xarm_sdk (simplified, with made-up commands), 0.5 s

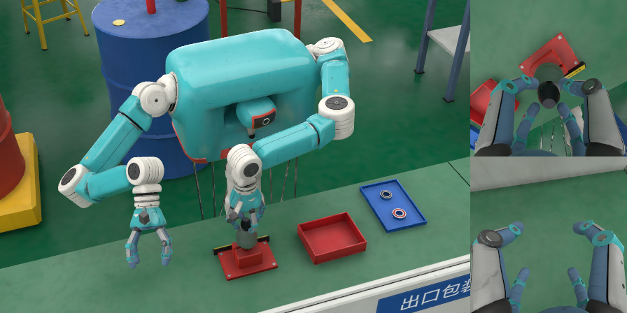R 494 -405 229, 65 -18 -74, -68 -57 -46, 89, tips 0 -51 123, 51 0 123, 0 51 123, -51 0 123. L 399 -129 163, 0 0 -100, 11 -99 0, 41, tips 0 27 123, 27 0 123, 0 -27 123, -27 0 123. Base. Camera 1435 -474 1304, -73 23 -64, 32 95 -4
right.set_servo_cartesian([494.2, -404.6, 229.0, -148.3, -29.2, -67.2])
right.set_gripper_position(603)
right.move_thumb(0.0, -51.4, 123.3)
right.move_index(51.1, 0.0, 123.4)
right.move_middle(0.0, 51.4, 123.5)
right.move_ring(-51.4, 0.0, 123.5)
left.set_servo_cartesian([398.8, -128.7, 163.1, 179.9, 0.1, 6.3])
left.set_gripper_position(278)
left.move_thumb(0.0, 27.3, 122.9)
left.move_index(27.3, 0.0, 123.0)
left.move_middle(0.0, -27.4, 123.4)
left.move_ring(-27.0, 0.0, 122.8)
base.move(0.0, 0.0, 0.0)

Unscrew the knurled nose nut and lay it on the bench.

right.set_servo_cartesian([494.3, -404.6, 229.1, -148.3, -29.3, -67.2])
right.set_gripper_position(604)
right.move_thumb(0.0, -51.2, 123.3)
right.move_index(51.5, 0.0, 123.4)
right.move_middle(0.0, 51.8, 123.4)
right.move_ring(-51.8, 0.0, 123.4)
left.set_servo_cartesian([398.6, -128.6, 162.6, 179.9, 0.1, -54.5])
left.move_thumb(0.0, 27.3, 122.7)
left.move_index(27.1, 0.0, 122.6)
left.move_middle(0.0, -27.3, 123.5)
left.move_ring(-27.1, 0.0, 122.7)
